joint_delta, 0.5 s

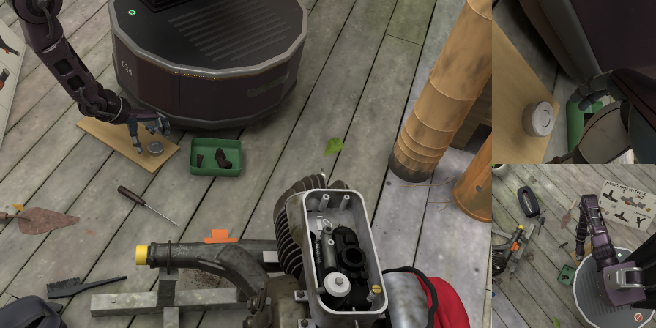R joints -20 84 -59 105 16 26 -32, 166 -290 60, 45 12 -89, -14 99 7, 67, tips 13 -1 105, 20 79 105, 5 79 105, -9 33 55, -18 33 50. Torso joints 16. Base. Camera 927 -750 1041, -44 47 -76, 63 77 11

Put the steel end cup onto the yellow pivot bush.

R481480510489527501435498t500502500i500497500m500498500r500500500l500500500 B500500500
